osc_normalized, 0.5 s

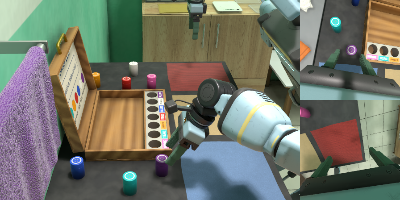R 412 -384 173, 0 0 -100, 0 -100 0, 110. L 550 269 82, 49 -4 -87, -7 -100 0, 60. Base. Camera 623 975 680, -2 -85 -53, -100 2 0

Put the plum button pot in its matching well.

[0.000, 0.000, 0.000, 0.000, 0.000, 0.000, -1.00, 0.106, -0.028, -0.157, 0.000, 0.000, 0.000, -0.08, 0.000, 0.000, 0.000]
